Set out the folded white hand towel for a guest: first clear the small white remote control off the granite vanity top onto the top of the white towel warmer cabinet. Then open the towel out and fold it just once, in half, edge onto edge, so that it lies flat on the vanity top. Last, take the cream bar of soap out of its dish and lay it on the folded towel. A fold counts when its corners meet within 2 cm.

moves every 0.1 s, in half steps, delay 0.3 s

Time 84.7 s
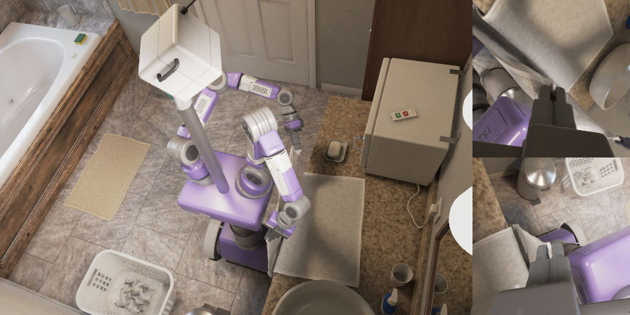C558 R468853372448585487421459546004e474758435 L502868475513574434532434432005e424812533

R580512470503508520500 L574510475493484489500
R578518472499506512500 L570514479493486489500
R574526471496504502500 L566520481495486490500e536532481
R572532471491502491500 L564526481497486490500e534534480
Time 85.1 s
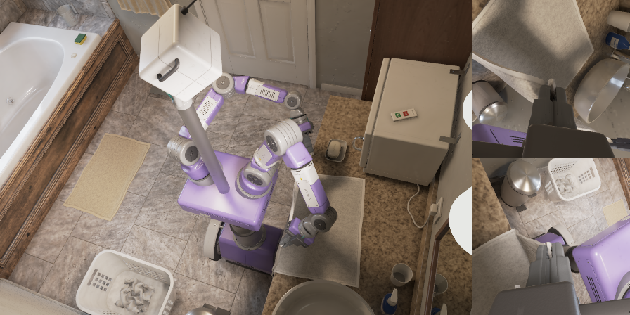C558 R483855366434575493432445549004e492764424 L517870470523569432533428438005e430815530

R572538473485500481500 L559528482497486492500
R570542475484498475500 L557532484497486492500
R568546477482498473500 L555538486497486492500
R566550477482500471500 L553542486498488494500
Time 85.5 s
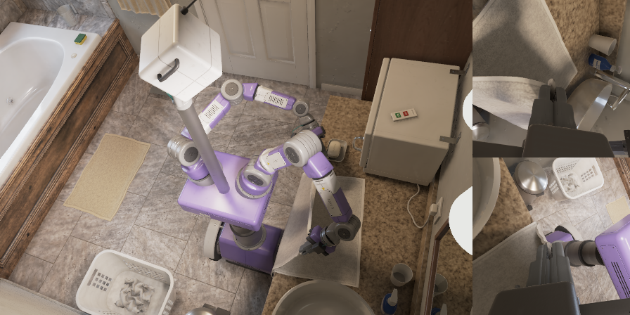C558 R500861360435576492433448553004e506772417 L531875465535565432533424444005e439822525

R562556476482500469500 L549544488500488494500
R558560478482500467500 L545546487502488494500
R551566482483500465500 L541550489504488494500
R549568482483500465500 L539554489504488494500
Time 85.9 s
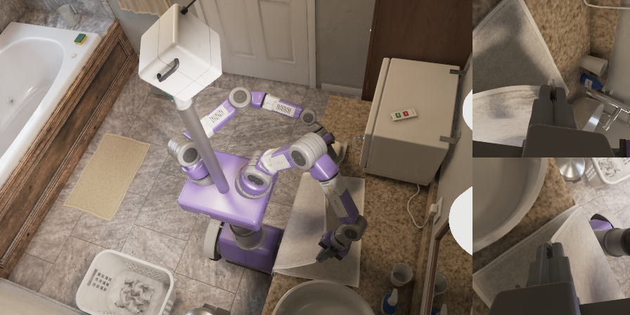C558 R515872355452586481424470558004e510776416 L543883462544562435534421449005e446829520

R547572483481502460500 L537556491504490494500
R543572483481502456500 L533556492504490494500
R535566487481502454500 L525550494504492496500
R527558490481504455500 L518544497506494496500
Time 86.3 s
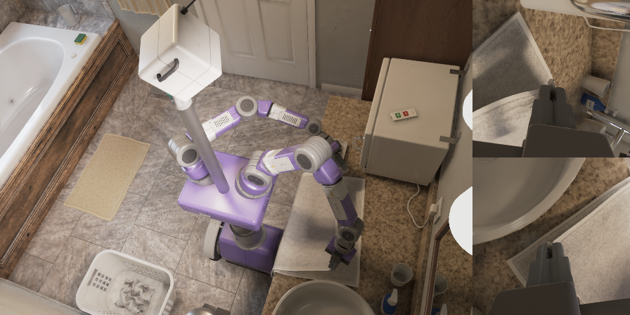C558 R526887351475592470421498561004e514779415 L552895459552561441535421449005e451836513

R521556492480504450500 L512542499506496496500
R519556491478504448500e522542468 L508544499506496498500
R517558491478504446500e533562460 L508542501506496498500
R517556491478504444500e538582453 L508542499506496498500
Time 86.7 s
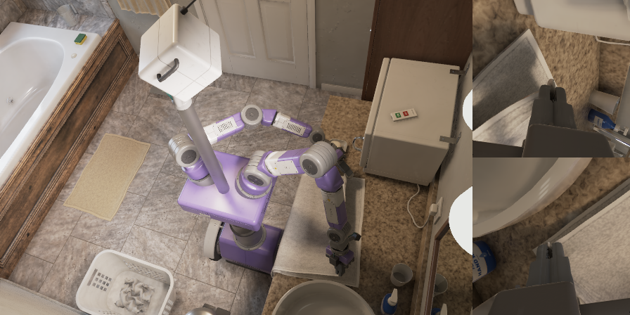C558 R533901349505590457427532561004e518784412 L557906458557562446535422448005e455843506

R515550493482504449500e536592452 L506538500506496500500
R512540495485504459500e529588462 L504530500506498500500
R508522497490502475500 L502516502
L502506502
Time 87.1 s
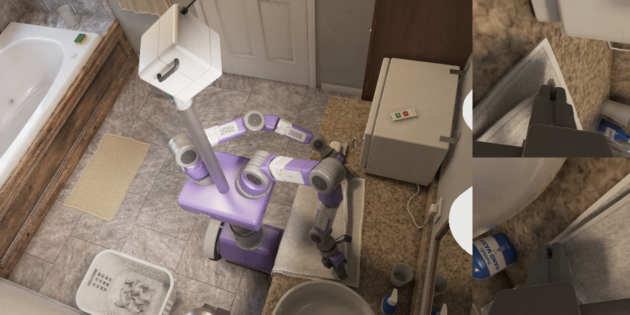C558 R536914347536574444449566555004e524797403 L559915457559564450536424445005e457849502

hold
hold
hold
hold
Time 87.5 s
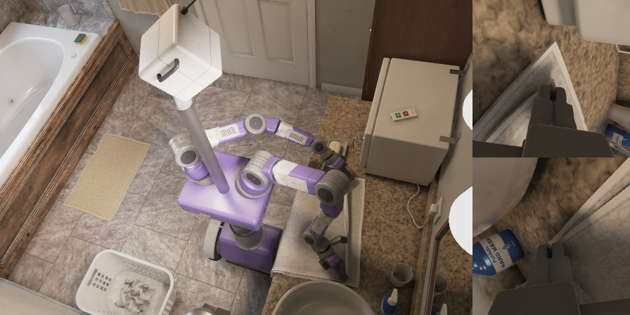C558 R537918347546565440461576552004e528809398 L559918458559565452536425444005e457851500

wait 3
R510504495496502498500 L502504502500488500500
R519508493496502498520 L506508504502480502519
R517504493 L508504505502484502500
R510498495 L506498500500490500500
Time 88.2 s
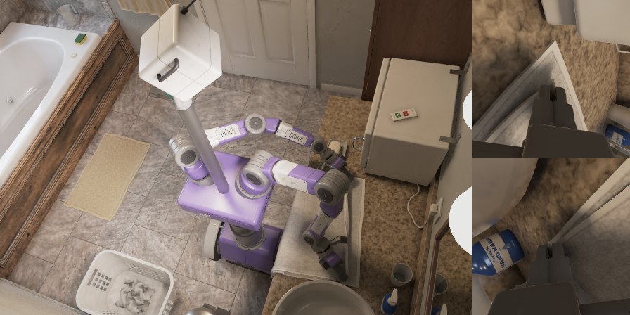C558 R537918347546565440461576552004e528809398 L559918458559565452536425444005e457851500

R508494495 L504496502500492498500
R508494497500498500500 L504498498500494498500
R506496498 L504496498500494498500
R506496498500498500500 L506496498500494500500
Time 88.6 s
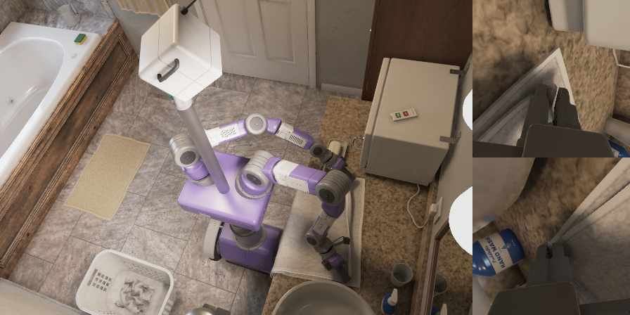C558 R540919346546564438462577551008e529810399 L561919458564565459543426448019e458847499

R514492499500496500500 L512492499498492500500
R522488496500494500500 L518492497498490498500
R527488494500494500500 L523490494500490498500
R529490494500494500500 L525490494500488498500
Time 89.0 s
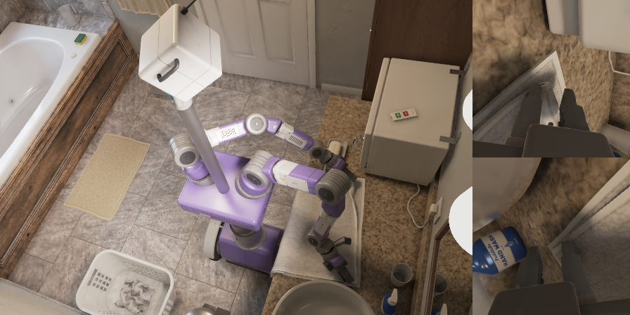C558 R542918346547564439461577551024e529809399 L562918458566564462544425450024e459845497

R529492494500494500500 L524490496500488498500
R526494496500494500500 L522492498500492500500
R516496497 L514496497500496500500
L504500498500498500500
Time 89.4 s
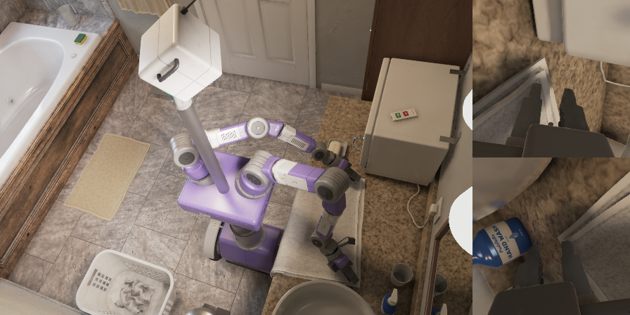C558 R547916344550564441459577549024e528807400 L566916457570563467547424455024e461843492

hold
hold
hold
R493484508499490508511 L490484501498504500511
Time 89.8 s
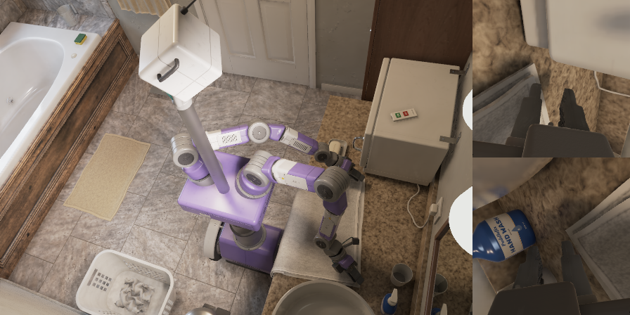C558 R551915344551564442458577548024e528806400 L570915457571563470549424457024e462844487

R487468517499480518540 L480468505498508500540
R482460529498472524540 L467460510496512502540
R481460537498464528540 L459462511496514504540
R481464541498458530537 L455464513496516504540
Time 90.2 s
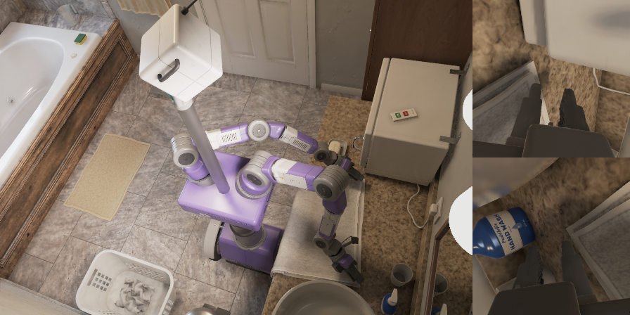C558 R550912345551566445452575545024e527804400 L568913457571563468548424456024e462842489

R483470545498458530500 L453468513496516504540
R483472545496460530500 L455470515494514506529
R485474543496462528500 L457472513494512506500e470490552
R488480533498468522500 L465478509496510504500
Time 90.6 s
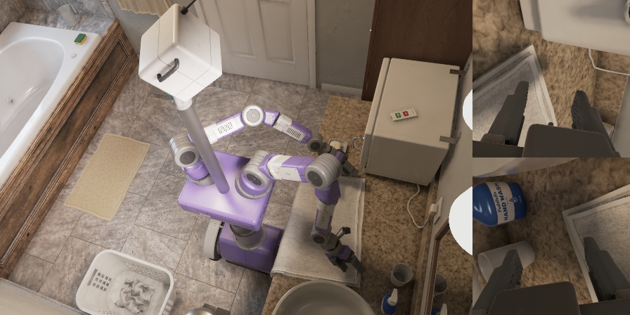C558 R546904353550576458427563527078e521792405 L559904459566563459545424454058e457834501

R490486523499478516500 L475486506498508504500
R495492512499488510500 L490492503
L498498500500502500500
hold
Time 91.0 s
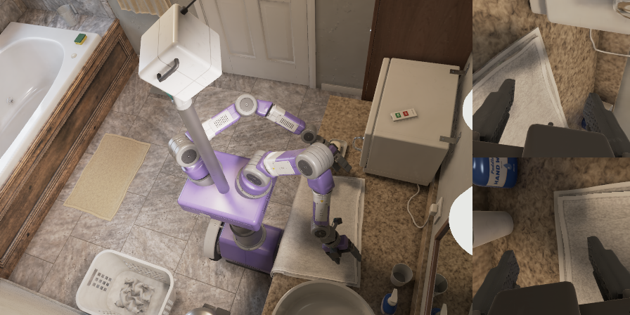C558 R542899361544584468412548504080e515782410 L551899462560564452543423453080e451830512

hold
R501502514500492506500 L492496503500502502500
R502506528499482514500 L485492507498504502500
R503508544496472524500 L477484512498506502500
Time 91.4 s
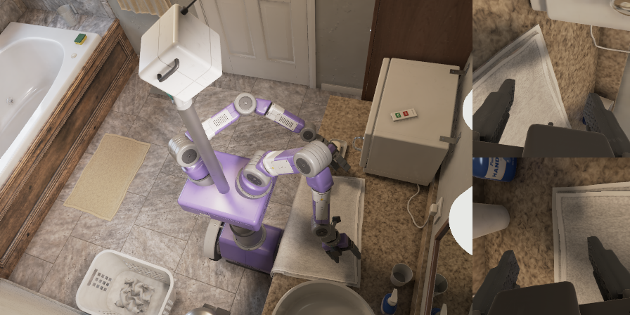C558 R542898362543585469411545501080e513780411 L550898462559564451543423452080e450830513

R502510554494464532500 L471480514498506504500
R501512562493458536500 L467476514498508504500
R503512566493456538500 L465478515498510504500
R503512568493456538500 L465476517498510504500
